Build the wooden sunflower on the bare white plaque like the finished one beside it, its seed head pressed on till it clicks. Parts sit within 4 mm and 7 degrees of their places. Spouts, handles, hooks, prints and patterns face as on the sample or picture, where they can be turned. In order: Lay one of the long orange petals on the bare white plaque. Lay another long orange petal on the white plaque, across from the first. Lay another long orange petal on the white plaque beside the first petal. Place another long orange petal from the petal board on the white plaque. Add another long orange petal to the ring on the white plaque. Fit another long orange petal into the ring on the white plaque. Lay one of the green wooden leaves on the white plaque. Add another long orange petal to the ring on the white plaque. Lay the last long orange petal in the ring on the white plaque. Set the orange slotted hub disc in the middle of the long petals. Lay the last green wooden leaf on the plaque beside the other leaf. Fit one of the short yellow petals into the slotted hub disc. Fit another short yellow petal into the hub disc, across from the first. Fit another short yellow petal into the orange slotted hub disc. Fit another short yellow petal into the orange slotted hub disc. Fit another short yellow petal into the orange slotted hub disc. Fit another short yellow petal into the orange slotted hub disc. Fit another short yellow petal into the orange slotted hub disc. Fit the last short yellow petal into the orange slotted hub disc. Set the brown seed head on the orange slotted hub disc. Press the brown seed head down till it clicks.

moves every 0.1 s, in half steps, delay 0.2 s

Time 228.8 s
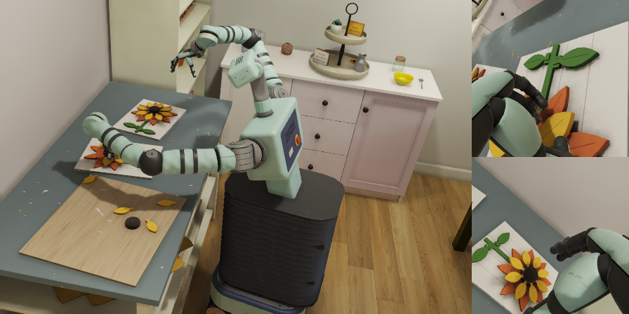C534 R464722723501600500406500534081t513490603i518589604m503590605e535695770 L412787646496600497426495433025t513487590i513435591m505463562e452749591

L548500410502506495500
L550500409502506495500
L550500409502504495500
L549500407502504495500
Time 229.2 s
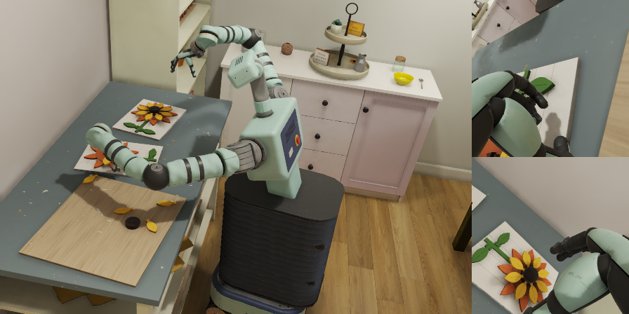C534 R464722723501600500406500534081t513490603i518589604m503590605e535695770 L421787627498600499424498436025t513487590i513435591m505463562e460749571

L549500407502506495500
L549498407
L547498408499504498500
L550498409499506498500
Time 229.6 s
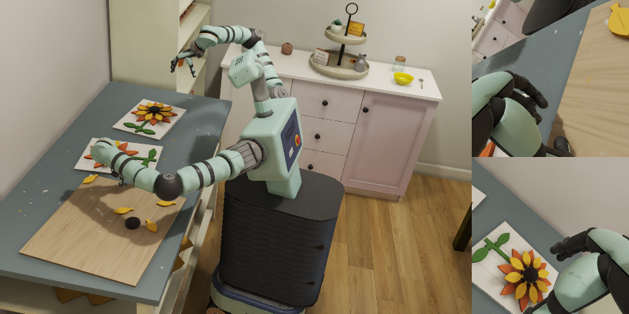C534 R464722723501600500406500534081t513490603i518589604m503590605e535695770 L432788605500600501421501438025t513487590i513435591m505463562e472743555

L550498409499506498500
L549498407
L549498407500504500500
L550498409500506500500
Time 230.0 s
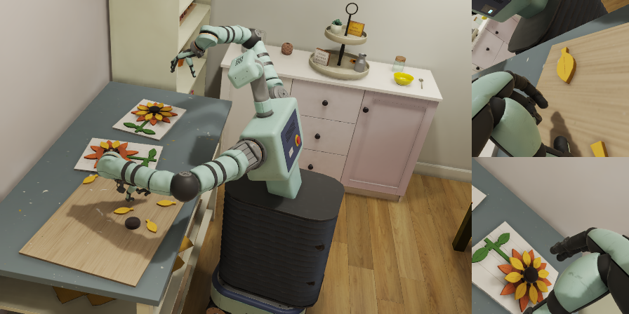C534 R464722723501600500406500534081t513490603i518589604m503590605e535695770 L443788584500600501419501441025t513487590i513435591m505463562e486732546

L548498412497506499500
L542498423497504499500
L533500437
L523508456500502500500
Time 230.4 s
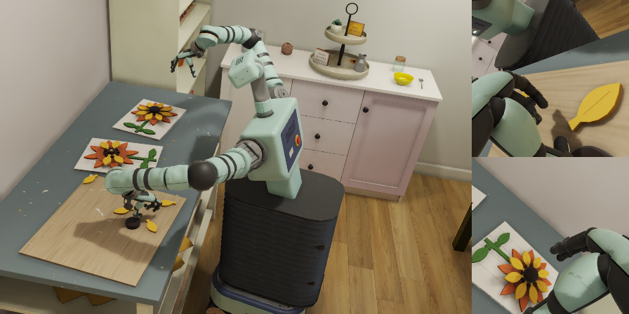C534 R464722723501600500406500534081t513490603i518589604m503590605e535695770 L451788568500600501418501443025t513487590i513435591m505463562e496719545

L516512474
L510508487
L505500496
hold
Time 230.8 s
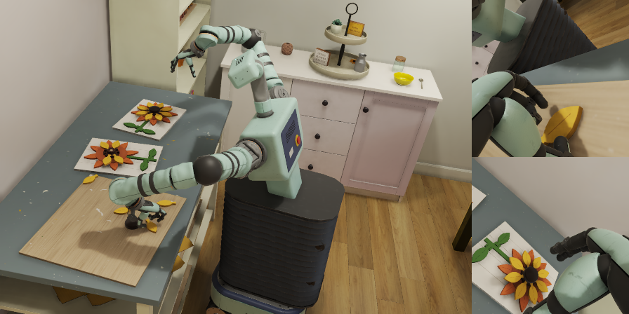C534 R464722723501600500406500534081t513490603i518589604m503590605e535695770 L454791561501600501417501444025t513487590i513435591m505463562e498716545

hold
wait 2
L503496503500502500500
L501496504
hold
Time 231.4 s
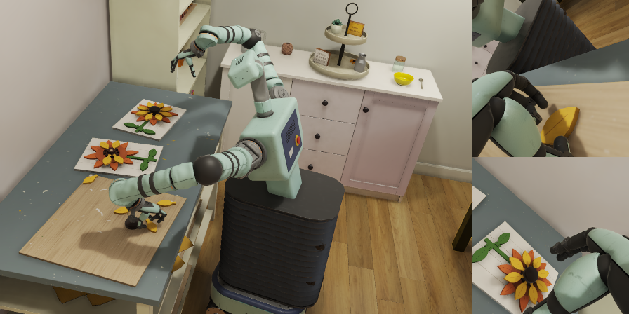C534 R464722723501600500406500534081t513490603i518589604m503590605e535695770 L454791561501600501417501445025t513487590i513435591m505463562e498716545

hold
hold
L503504503
L501512504
L501514502
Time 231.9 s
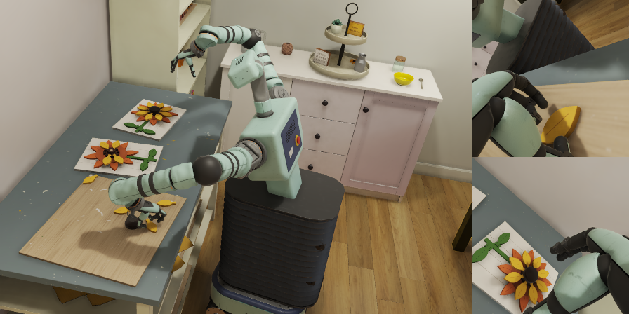C534 R464722723501600500406500534081t513490603i518589604m503590605e535695770 L454791561501600501417501445025t513487590i513435591m505463562e498717545

L503512501
L503506501
L503502501
hold
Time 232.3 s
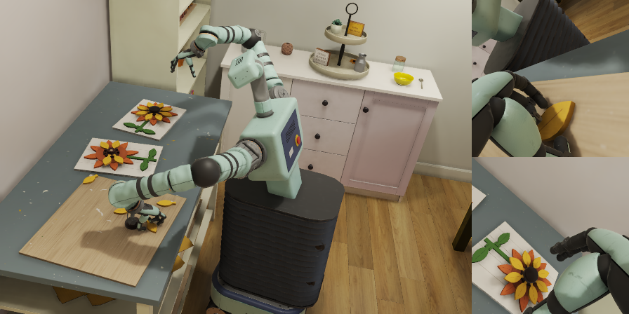C534 R464722723501600500406500534081t513490603i518589604m503590605e535695770 L454795561501600501417501445025t513487590i513435591m505463562e497718544

hold
Lt500498500i500503500
Lt501496500i501505500
hold
L503498501i500504500
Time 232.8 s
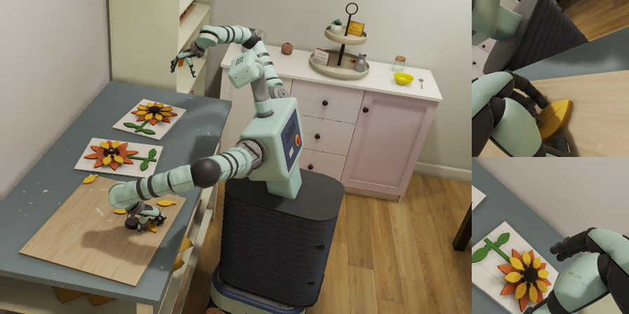C534 R464722723501600500406500534081t513490603i518589604m503590605e535695770 L454795561501600501417501445021t514485590i514438591m505463562e497719544

Lt500498500i500504500
Lt500498500i500504500
Lt499501500i500500501
Lt500499500i500502500m500500498
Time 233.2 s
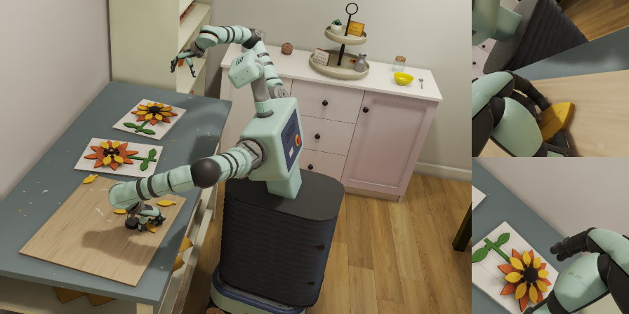C534 R464722723501600500406500534081t513490603i518589604m503590605e535695770 L454795561501600501417501445018t514483590i514441591m505463562e497719544

Lt500498499i500502499m500500497
Lt501496499i501504499
Lm500500497
Lt500497500
Lm500500497
Lt500498500
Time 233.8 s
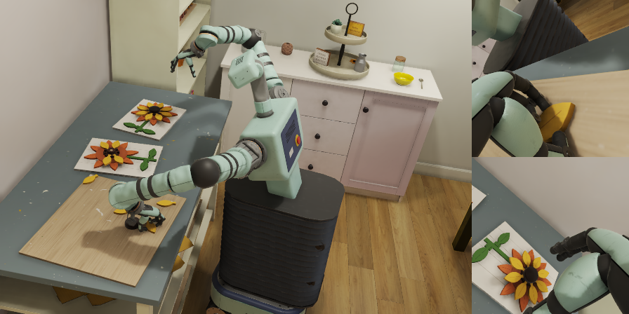C534 R464722723501600500406500534081t513490603i518589604m503590605e535695770 L454795561501600501417501445017t514482590i514441591m505463559e497719544

L503496501499500498500t500499500i500501500m500500501
Lt500501500i500499500
Lt500502499
L503494501t500503500i500499500
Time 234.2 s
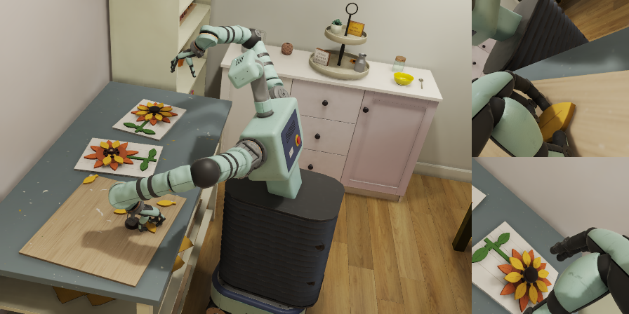C534 R464722723501600500406500534081t513490603i518589604m503590605e535695770 L454795561502600501417502445017t514482591i514440592m505463557e496719544

L503488501t500503500i500498500
L503482501t499504500i499496500
L503478501t499502500i499496500m500500501
L503480501m500500503
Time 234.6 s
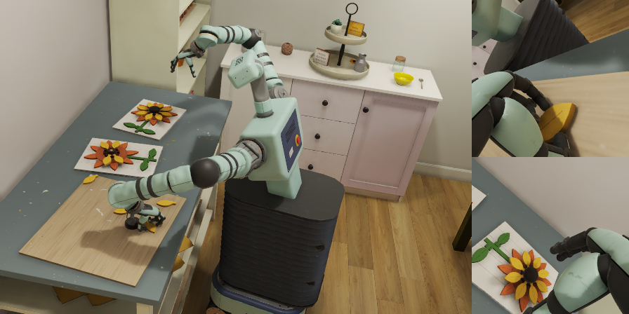C534 R464722723501600500406500534081t513490603i518589604m503590605e535695770 L454793561502600501417502445022t514486590i514438591m505463558e497718545

L503488501
L503494501i500499500m500500502
Lm500500501
Lm500500501
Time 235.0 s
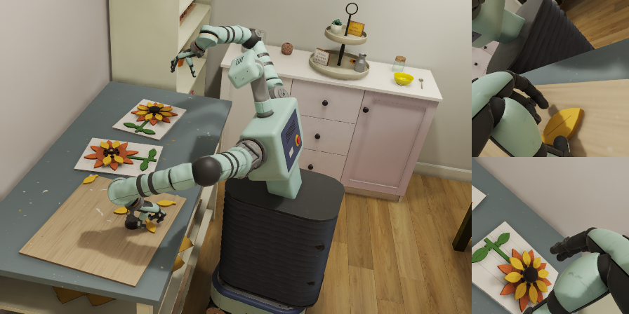C534 R464722723501600500406500534081t513490603i518589604m503590605e535695770 L454791561502600501417502445025t513487590i513435591m505463561e497717545

hold
L504496500
L506496500499500503500
hold
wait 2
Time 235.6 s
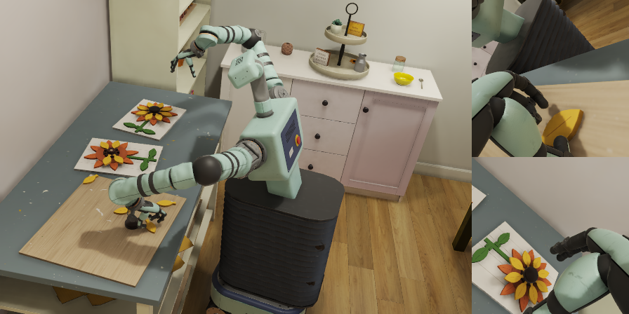C534 R464722723501600500406500534081t513490603i518589604m503590605e535695770 L454791561501600500417501445025t513487590i513435591m505463562e498716545

L500496500502508499500
L496498500502514499500
L496508501500510500500
L501516502500504500500
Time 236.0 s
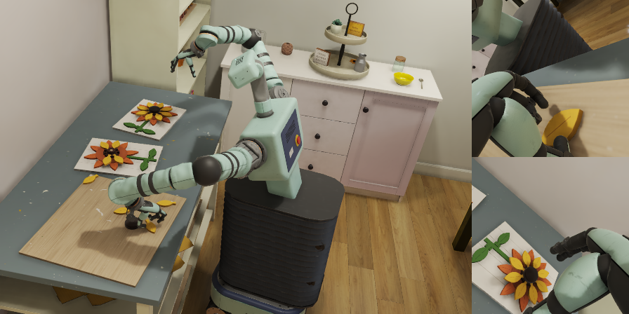C534 R464722723501600500406500534081t513490603i518589604m503590605e535695770 L453791561501600501413502450025t513487590i513435591m505463562e497718545

L504516500
L504514500
L503510501
L503504501
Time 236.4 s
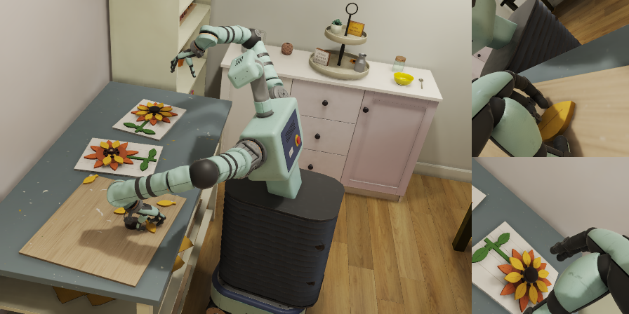C534 R464722723501600500406500534081t513490603i518589604m503590605e535695770 L453795561501600501413502451025t513486590i513435591m505463562e496720544

Lt500496500i500505500
hold
L502504499
Lt501497501i501504501
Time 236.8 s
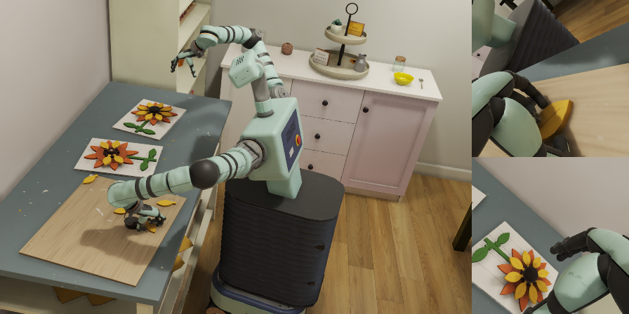C534 R464722723501600500406500534081t513490603i518589604m503590605e535695770 L453795561501600501413502451021t513484590i514438591m505463562e495720544

Li501504501
Li501504501
Lt500501500i499500500
Lt500498500i500502500m500500498
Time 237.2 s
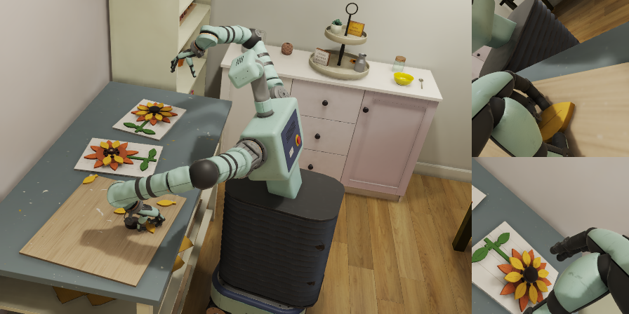C534 R464722723501600500406500534081t513490603i518589604m503590605e535695770 L453795561501600501413502451018t514483590i515441591m505463562e495720544

Lm500500497
Lt500497500i500504500
Lt500497500m500500497
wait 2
L502492499m500500497
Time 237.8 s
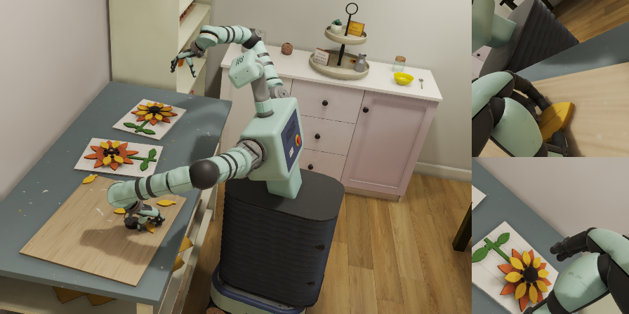C534 R464722723501600500406500534081t513490603i518589604m503590605e535695770 L453795561501600501413502451017t513482590i514441591m505463558e495720544

L502478499
L503468501
L504468505
L500474515500496500500
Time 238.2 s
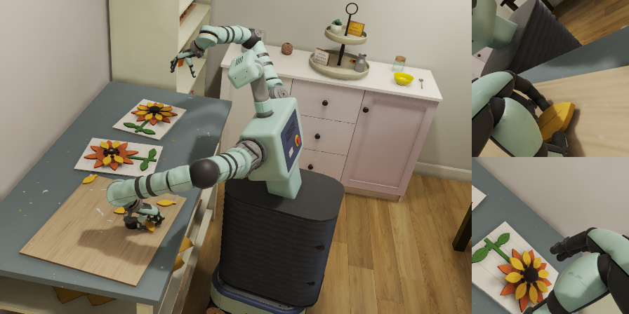C534 R464722723501600500406500534081t513490603i518589604m503590605e535695770 L453792561501600501413502451017t513482591i514441592m505463555e496718545

L491480532500492500500
L480488553500486500500
L473494573500480500500
L469498588500474500500
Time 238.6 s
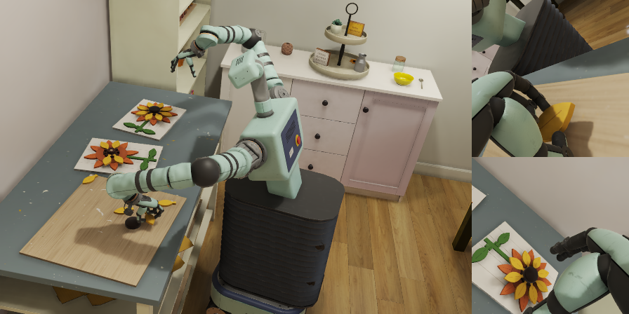C534 R464722723501600500406500534081t513490603i518589604m503590605e535695770 L450788570501600501417502444017t513482591i514441592m505463555e495719545

L466496598501472502500
L465496600501472502500
L463496601501470502500
L461496602501470502500
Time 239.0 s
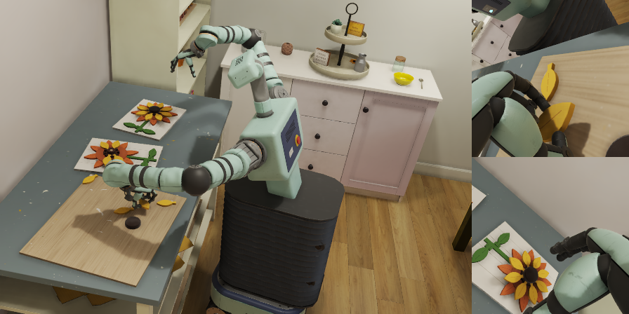C534 R464722723501600500406500534081t513490603i518589604m503590605e535695770 L443788588501600500429501430017t513482591i514441592m505463555e488729545

L464496603503470501500
L464496603503470501500
L463496601501472502500
L461494602501472502500e443540551
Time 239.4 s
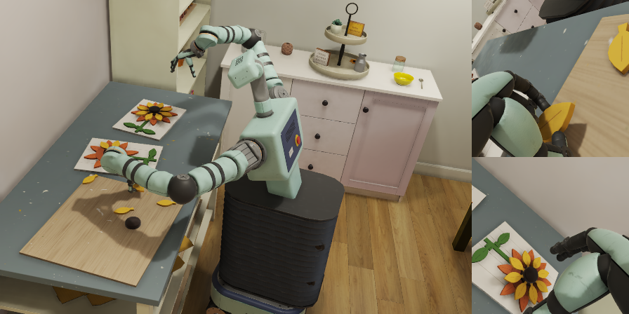C534 R464722723501600500406500534081t513490603i518589604m503590605e535695770 L433788614501600501448501414017t513482591i514441592m505463555e478741550

L462494604503470501500
L464496603503470501500
L464496603501470502500
L462496604501470502500
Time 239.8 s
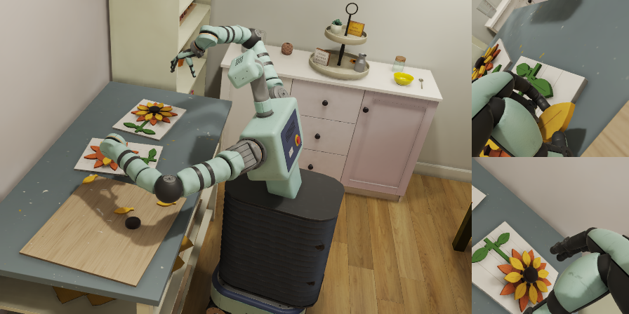C534 R464722723501600500406500534081t513490603i518589604m503590605e535695770 L425787633501600501465501406017t513482591i514441592m505463555e466749561

L463496601501472502500
L470496585501476502500i501505498m500499499
L476498570501480502500
L483504548501484502500
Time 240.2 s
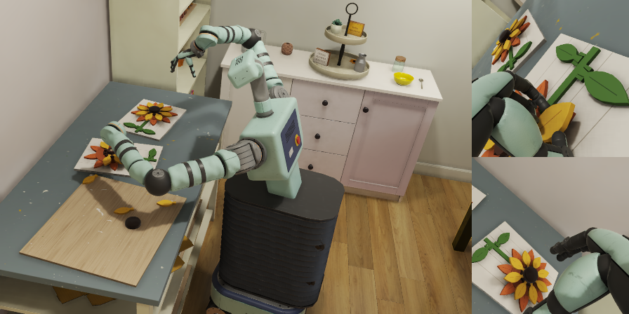C534 R464722723501600500406500534081t513490603i518589604m503590605e535695770 L417787654501600501485501401017t513482591i514441592m505463555e457753576

L490506528501490504500
L496504512
hold
hold
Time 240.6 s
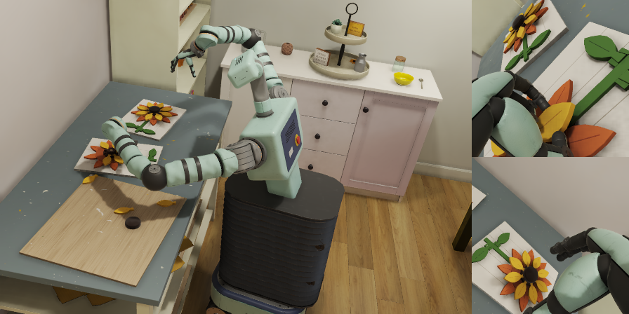C534 R464722723501600500406500534081t513490603i518589604m503590605e535695770 L414788662500600501493501400017t513482591i514441591m505462554e455755582

hold
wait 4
L503498501500492500500
L503498503499484498500
L503500503497488499500
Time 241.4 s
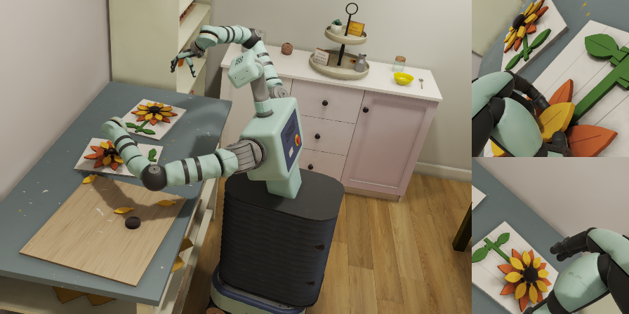C534 R464722723501600500406500534081t513490603i518589604m503590605e535695770 L414788662500600502495502400017t513482591i514441591m505462554e455755581

L503502503
L501502504498500501500
L501504504496500501500
L501504504494500502500
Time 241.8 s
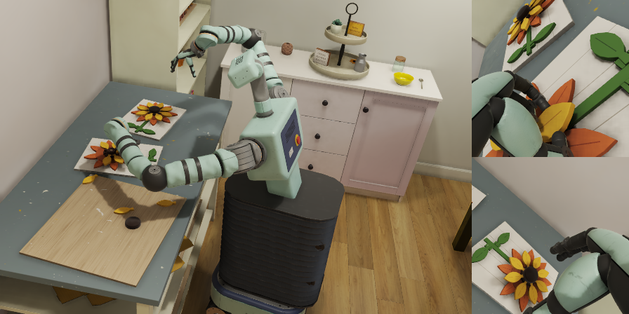C534 R464722723501600500406500534081t513490603i518589604m503590605e535695770 L414790663500600500501500400017t513482591i514441591m505462554e455755582

L503502501494500500500
L504500499494500500500
L504500499
L502498499498500501500
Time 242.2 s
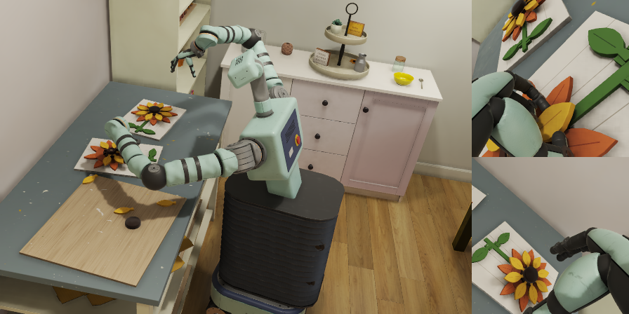C534 R464722723501600500406500534081t513490603i518589604m503590605e535695770 L414791663500600495501495400017t513482591i514441591m505462554e455755583

hold
hold
Li500503499
Lt500499500i500501500
L502496499t500501500i500499500
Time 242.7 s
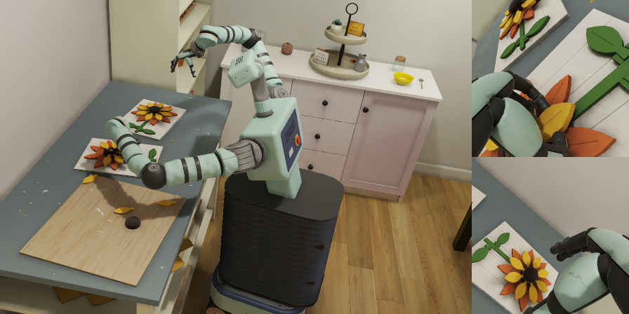C534 R464722723501600500406500534081t513490603i518589604m503590605e535695770 L414791663500600495501495400017t513482591i514441591m505462554e455754583

Lt500502500i500499500
L502496499t500502500i500499500
L501496497t500503500i500498500
hold
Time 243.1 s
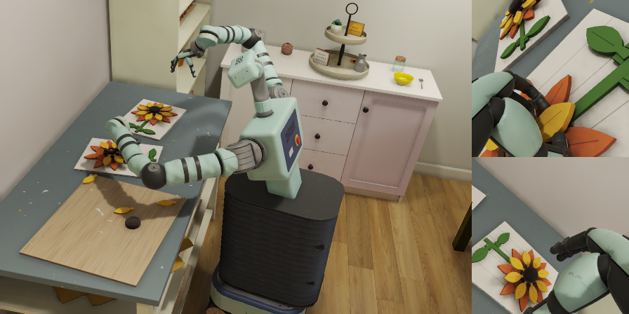C534 R464722723501600500406500534081t513490603i518589604m503590605e535695770 L414791662500600495501495400020t513483591i514439592m505462554e455754583

Lt500501500i500498500m500501502
Lm500501504
Lm500500505
L503494501t500502500i499497500m500500505
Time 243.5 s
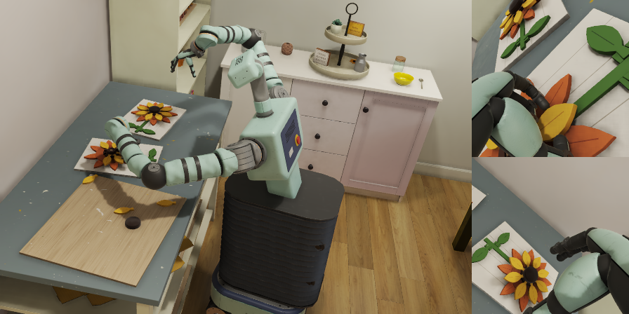C534 R464722723501600500406500534081t513490603i518589604m503590605e535695770 L414791662500600495501495400022t513485591i514437592m505463556e455754583

L503480501m500500504
L506470498
L512476487
L522490474m500500501
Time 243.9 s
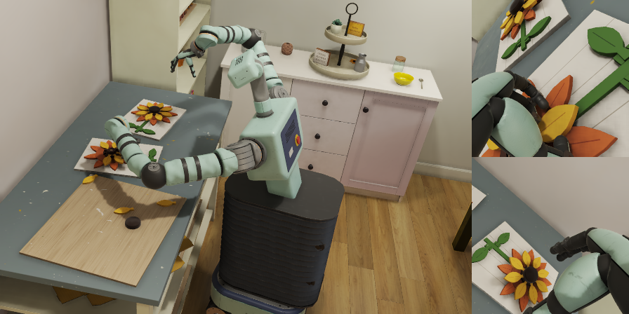C534 R464722723501600500406500534081t513490603i518589604m503590605e535695770 L414788662499600495501495400025t513487591i513435592m505463561e455753583

L533498454502498499500
L544498437504496499500
L555498422504494499500
L563500414504494499500
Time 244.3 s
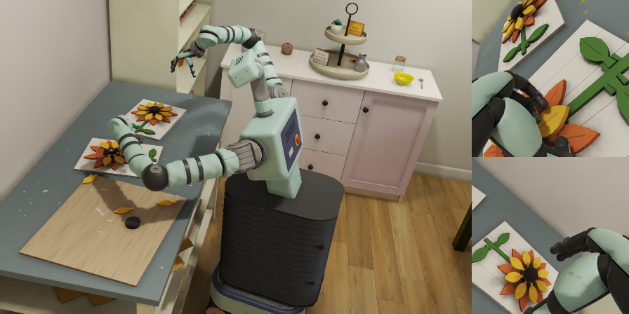C534 R464722723501600500406500534081t513490603i518589604m503590605e535695770 L420787653499600496502496400026t513487591i513434592m505463562e460752571

L564500412504494499500
L561502411504494499500
L561502411504494499500
L566502411504496499500
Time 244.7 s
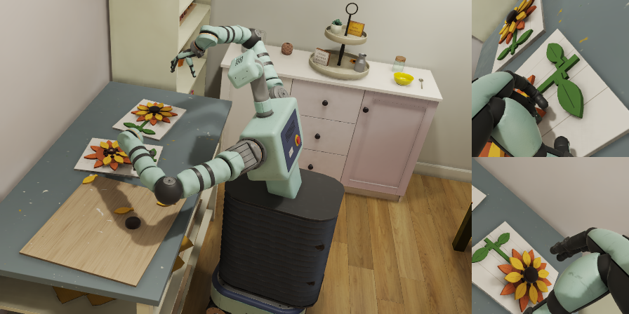C534 R464722723501600500406500534081t513490603i518589604m503590605e535695770 L432787636499600499507499400026t513487591i513434592m505463562e476745551

L566502413
L565502416499496498500e584334520
L563500414500492500500e580380526
L559498411500492500500
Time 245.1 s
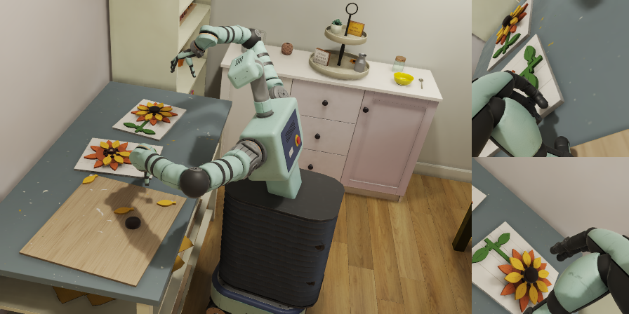C534 R464722723501600500406500534081t513490603i518589604m503590605e535695770 L446789617500600501509501400026t513487591i513434592m505463562e497713547

L552498421500494500500
L544500437499496498500
L532504457499498498500
L520506475
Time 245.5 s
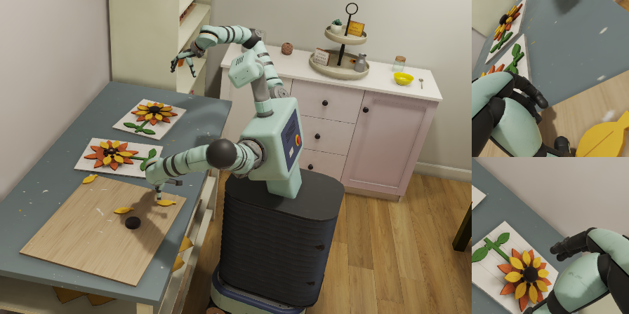C534 R464722723501600500406500534081t513490603i518589604m503590605e535695770 L458789598499600502516502401026t513487591i513434592m505463562e512702549

L510502487
L505498496
hold
hold
